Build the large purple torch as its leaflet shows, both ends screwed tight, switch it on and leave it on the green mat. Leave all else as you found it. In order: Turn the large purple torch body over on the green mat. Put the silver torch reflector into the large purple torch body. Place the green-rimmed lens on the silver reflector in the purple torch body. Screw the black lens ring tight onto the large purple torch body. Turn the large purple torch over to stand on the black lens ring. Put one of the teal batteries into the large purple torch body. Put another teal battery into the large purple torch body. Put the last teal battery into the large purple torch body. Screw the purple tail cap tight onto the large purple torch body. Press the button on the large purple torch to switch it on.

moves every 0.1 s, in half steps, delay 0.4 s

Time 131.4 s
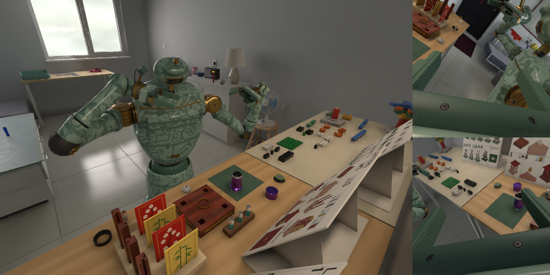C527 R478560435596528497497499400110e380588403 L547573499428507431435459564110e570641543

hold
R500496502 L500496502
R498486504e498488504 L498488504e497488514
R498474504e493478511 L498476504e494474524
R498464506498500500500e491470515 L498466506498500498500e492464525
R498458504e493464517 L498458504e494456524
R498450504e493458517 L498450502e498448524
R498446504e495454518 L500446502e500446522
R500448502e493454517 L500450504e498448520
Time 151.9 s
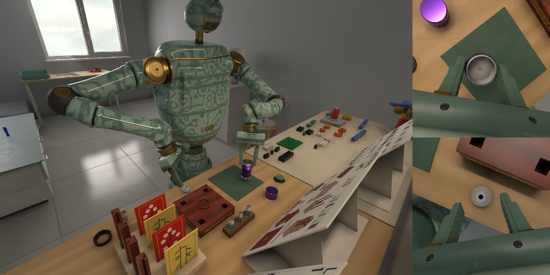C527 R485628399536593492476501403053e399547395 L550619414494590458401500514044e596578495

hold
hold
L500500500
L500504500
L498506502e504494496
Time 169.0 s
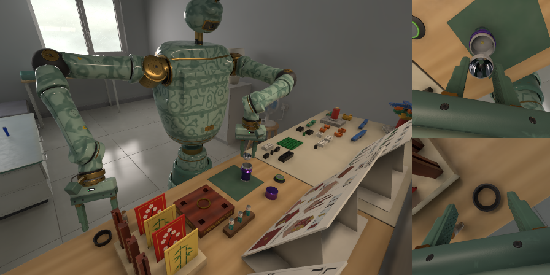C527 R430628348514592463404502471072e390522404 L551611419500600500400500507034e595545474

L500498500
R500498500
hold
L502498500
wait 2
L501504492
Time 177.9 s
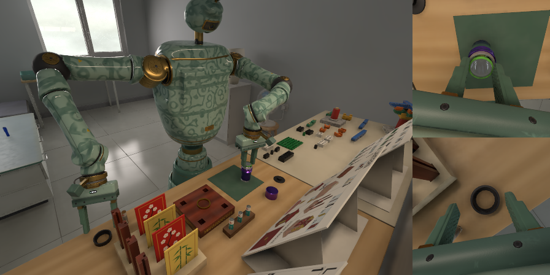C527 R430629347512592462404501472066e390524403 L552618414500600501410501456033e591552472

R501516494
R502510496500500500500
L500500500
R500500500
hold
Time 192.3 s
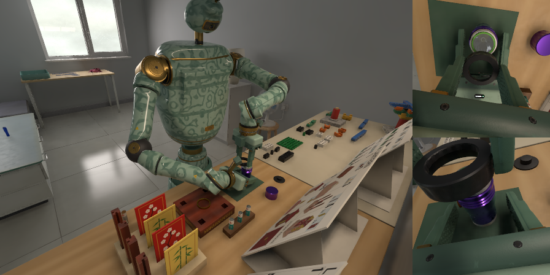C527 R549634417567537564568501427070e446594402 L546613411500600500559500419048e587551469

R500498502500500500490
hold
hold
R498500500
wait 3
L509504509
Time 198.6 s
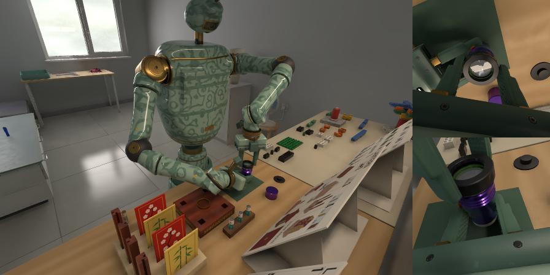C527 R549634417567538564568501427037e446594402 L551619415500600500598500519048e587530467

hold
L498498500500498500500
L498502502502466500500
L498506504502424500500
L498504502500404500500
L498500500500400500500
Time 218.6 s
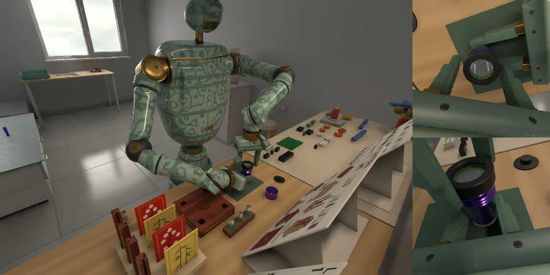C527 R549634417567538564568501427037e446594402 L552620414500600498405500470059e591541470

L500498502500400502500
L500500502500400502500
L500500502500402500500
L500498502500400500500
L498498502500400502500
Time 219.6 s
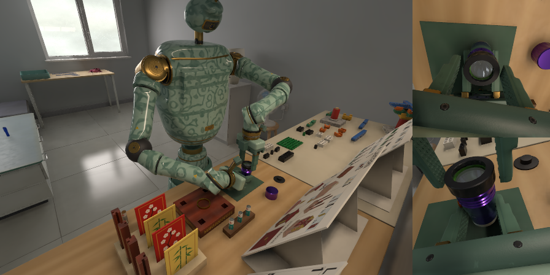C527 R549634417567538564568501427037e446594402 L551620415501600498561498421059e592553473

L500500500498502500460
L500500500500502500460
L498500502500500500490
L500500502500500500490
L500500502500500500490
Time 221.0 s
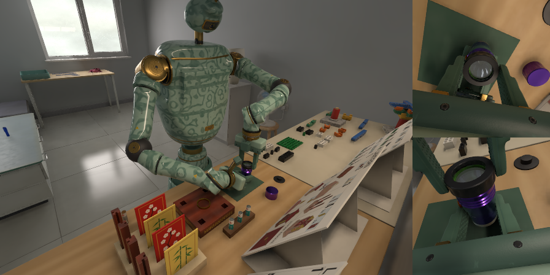C527 R549634418567538564568501427037e446594402 L552620415501600499578498438048e592555474

L498500502502600498500
L498502502502600498500
L498502502500600498500
L500502502500598496500
L498502502502600496500
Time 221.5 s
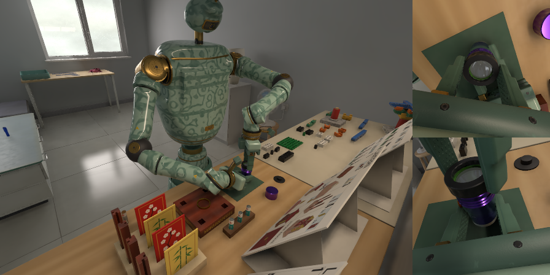C527 R549634418568537564568500427037e446594402 L552620415501600498499498400048e592548472

L498502504502600496500
L500502504502600496500
L500502504502598496500
L500502504500600496500
L500502504500600496500
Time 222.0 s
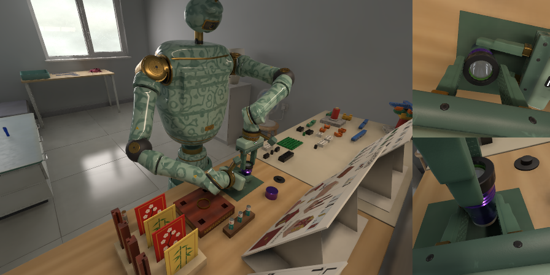C527 R549634418568537564569500427037e446594402 L552620414501600498418500443048e591542470

L500504504500600496500
L500504504500600496500
L500504504500600496500
L500504504500598496500
L500504504500598498500
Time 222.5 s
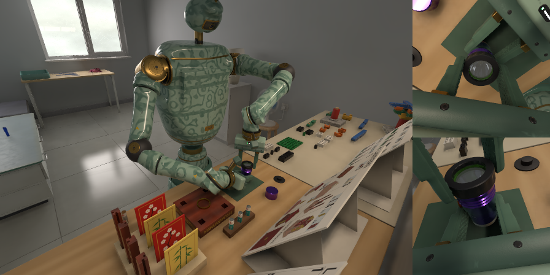C527 R549634418568537563569499427037e446594402 L551620414500600498407501536048e590537468

L500504502500600498500
L500504504500600498500
L500504504498600498500
L500504504500598500500
L500504502500600500500
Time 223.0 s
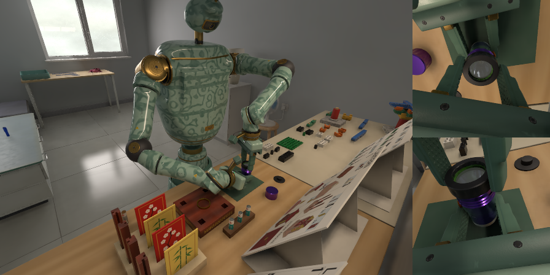C527 R549634418568538563569499427037e446594402 L551620415501600499475501597048e588533467

L500504504500600500500
L500504504500600500500
L500504504500592500500
L498504502500556500500
hold
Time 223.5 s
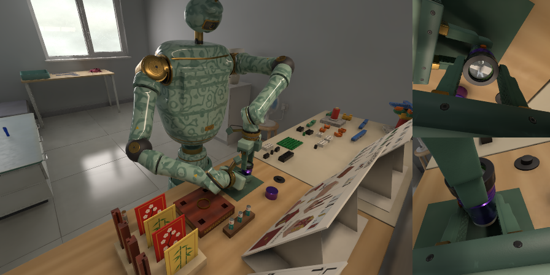C527 R549634418567538564569500427037e446594402 L551620415501600499566500575048e587530466

L498504502502504500500
hold
L498504504500498500500
hold
hold
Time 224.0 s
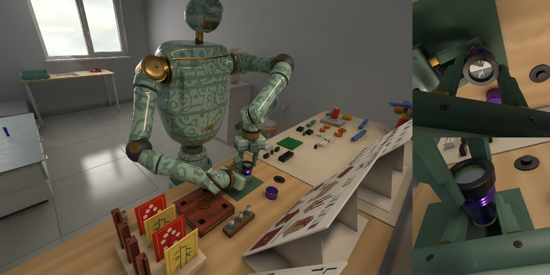C527 R549634418567537564569500427037e446594402 L551620415501600498598499522048e586529466

L500500500500500500500
hold
hold
hold
L500498502500500500500
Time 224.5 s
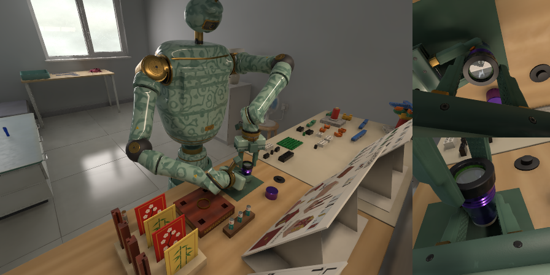C527 R549634418568537564569500427037e446594402 L551620415501600498598499521048e586528466

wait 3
L500500500500500500514
L500500500500500500511
hold
L498500502500472500500
L498502504500428500500
L498502504500404500500
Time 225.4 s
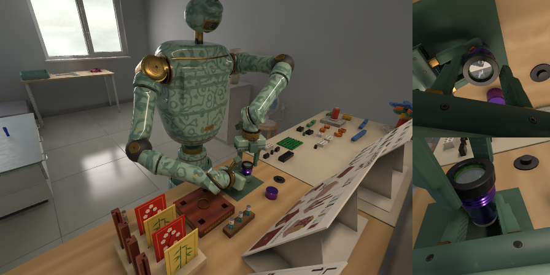C527 R549634417567538564568501427037e446594402 L551620415501600498598499521061e586529466

L498500500500398502500
L498500500498398502500
L500500500498396500500
L498498500500396500500
L498498498500398502500
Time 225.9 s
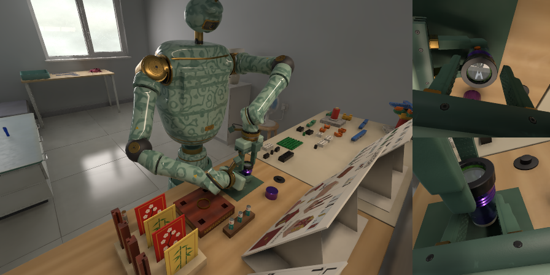C527 R549634417567538564568501427037e446594402 L551620415501600499572500569059e586530466

L500500500498398502500
L502500500498398500500
L500498500500396500500
L500498500500398502500
L500500500498398502500
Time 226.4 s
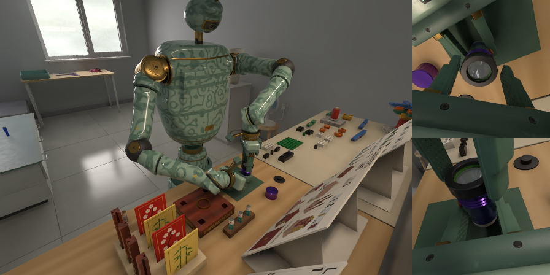C527 R549634417567538564568501427037e446594402 L551620415501600498482502598059e588533467

L500500500498396500500
L500498500500398500500
L500498500500396502500
L502498500498396502500
L502500500498398500500
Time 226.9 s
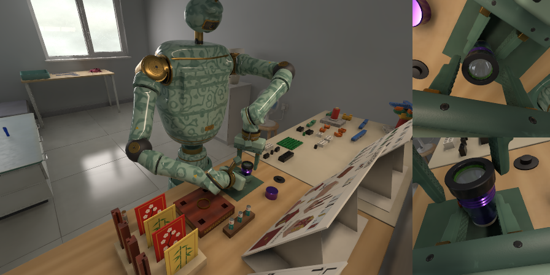C527 R549634417567538564568501427037e446594402 L551621415501600498408502539059e589536468

L500500502500398500500
L500498502500396502500
L500498502500398502500
L500500502500398500500
L500500500500398500500
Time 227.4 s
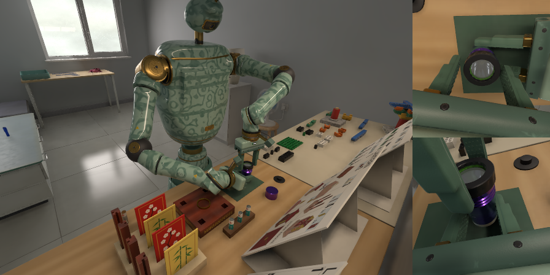C527 R549634417567538564568501427037e446594402 L552621414502600498417500444059e590540469

L500498500498398502500
L500498502498398502500
L500498502500398502500
L498500502500424500500
L498500502500468500500
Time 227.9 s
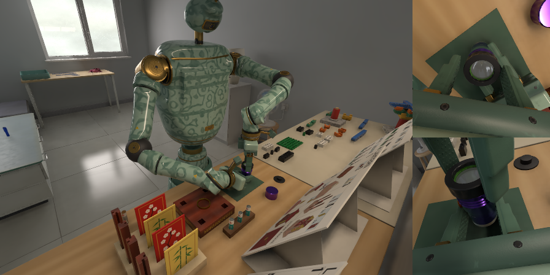C527 R549634417567538564568501427037e446594402 L552621415502600499502499400059e591546471

hold
L500500502500500500460
L500500502500500500460
L500498500500502500460
L498498502500502500490
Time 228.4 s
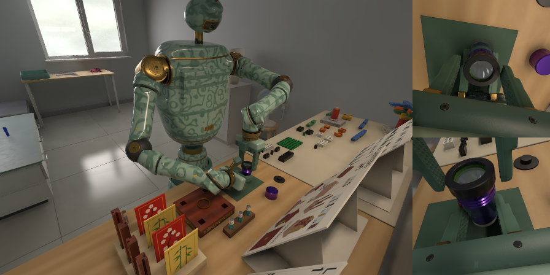C527 R549634417567538564568501427037e446594402 L552620415502600499561498421059e592551472

L498498502500500500490
L500500502500500500490
hold
hold
hold
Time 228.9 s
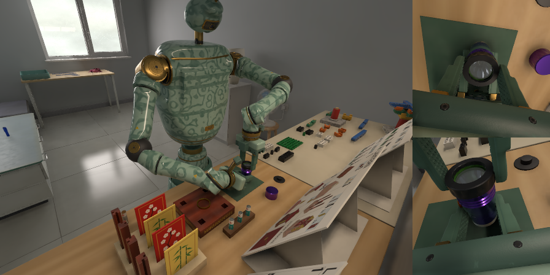C527 R549634418567537564569501427037e446594402 L552621415502600498561497421048e592551472

hold
L498498502502542500500
L500500502502586498500
L500500500502598498500
L498500502502598498500
L498500502502600498500
L498500502502598498500
L498500502502598498500
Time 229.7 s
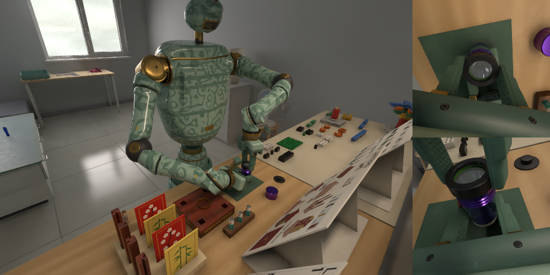C527 R549634418567537564568501427037e446594402 L552621415502600498523498403048e592549472

L500500504502598496500
L500500504502598496500
L498502504504598496500
L498502504504600496500
L500502504502600496500
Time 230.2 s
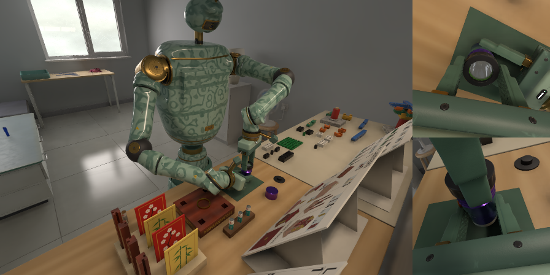C527 R549634418568537564569501427037e446594402 L552620414501600497434499425048e591543470

L500502504502598496500
L500502504502598494500
L500502504502600494500
L500502504500600496500
L500502504500600496500
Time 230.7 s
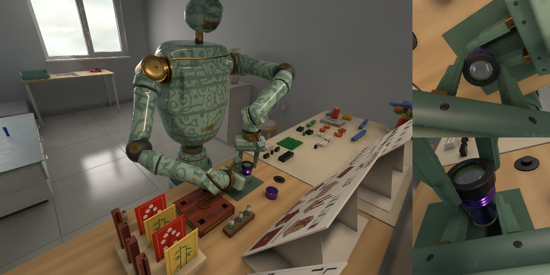C527 R549634418568537564569500427037e446594403 L551620414501600497401501511048e590538469

L500502504500596496500
L500502502500584496500
L500502502500570498500
L500502502500556498500
L500502502498544498500
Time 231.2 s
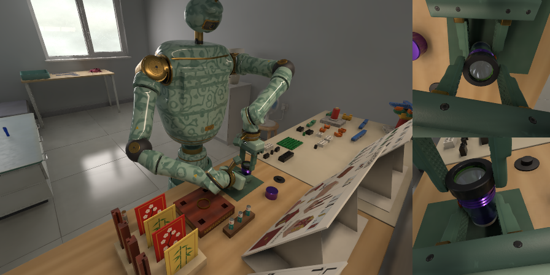C527 R550634418568537563569499427037e446594402 L551620414501600498452502588048e588534467

L498502502498536498500
L496502504500530500500
L496502504502520500500
hold
hold
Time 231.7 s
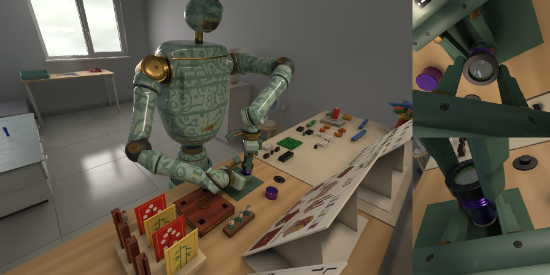C527 R550634418569538562567500426037e445594403 L552620414502600498504502600048e587532466

R500498500500500500500 L500502504500504500500
hold
hold
hold
R500500500500498500529
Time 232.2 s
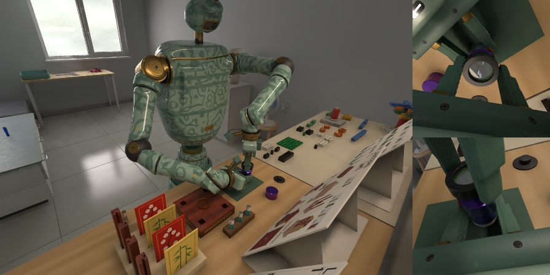C527 R550634418569538562567500426037e445594403 L551621414502600498514502599048e587531466

hold
hold
hold
hold
hold
R475486482502496500500 L500470502500498502500
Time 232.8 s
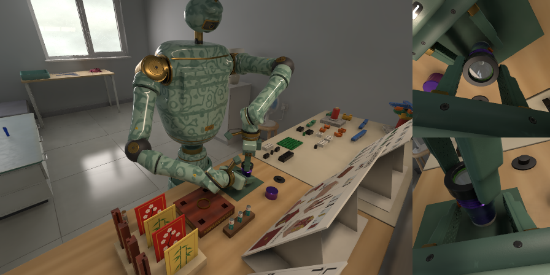C527 R550634417569538562567500425066e445594403 L551620414502600498516502599048e587531466

R455470462 L500440502496496506500
R463450465512494497500 L500438496489490515500
R486436481527490494503 L500454496484486523500
R503422486531488495500 L506462495484486529500
R511412485533486493492 L508464495485486533500
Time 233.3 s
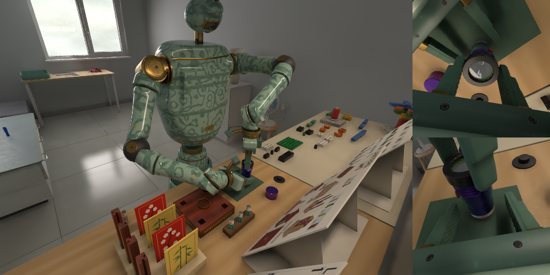C527 R546632414568537563568501427066e444593402 L551616415500600497515503599048e588530467

R518404479533488491500 L508468497487486533500
R524398476533494489500 L510470497487488533500
R528398474533500489497 L514470497489488533500
R530402474531506489495 L516470497491490533500
R528414472529512488500 L518472498491492535500
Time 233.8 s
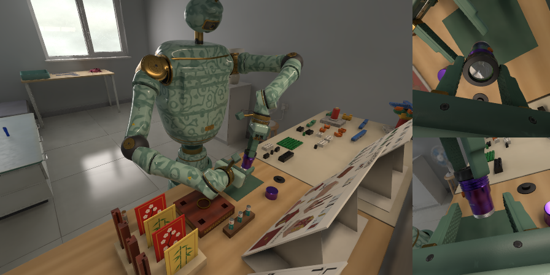C527 R545613408562516576575515436061e445588396 L552604414478596481500519598048e600528478

R528426474529516488500 L520472496489492535500
R526444478529520490500 L522474496489492535500
R524456482529522492500 L522474498491492535500
R519468486529522492500 L524474498491492535500
R517480489529522492500 L526472496489492535500
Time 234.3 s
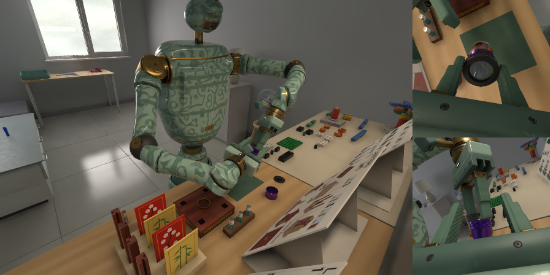C527 R553587400566487574574525438056e453586394 L557597413451581468483527595048e611537493

R513492491525518494500 L528474496487490535500
R506496495518514496500 L528474496487490535500
R502498498510508497500 L528474496487490535500
L528474496487488533500
R500500500 L528474496487486533500
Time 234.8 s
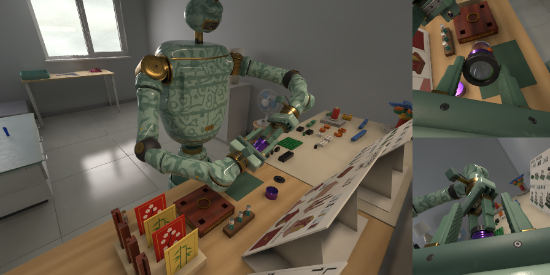C527 R559577396577465553563538433056e454593401 L564589412430557456467528590048e615549505

L528472496489486533500
L526472496489486533500
L526472498489486533500
L522476500490488527500
L516482499492492521500
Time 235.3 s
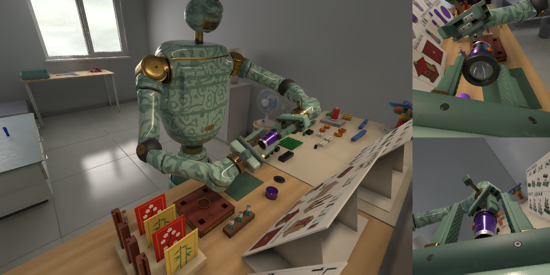C527 R560577395579461547561542432056e454596405 L572583411423527442448525582048e614561513

L508488499497496514500
hold
hold
hold
hold
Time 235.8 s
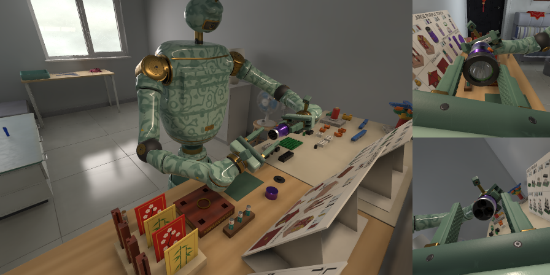C527 R560577395579461547561541432056e454596405 L578577410425502433435517574048e611570518

R513502517500502502500
R527506534498506504500
R531506535
R530502529
R522500520
R515500513
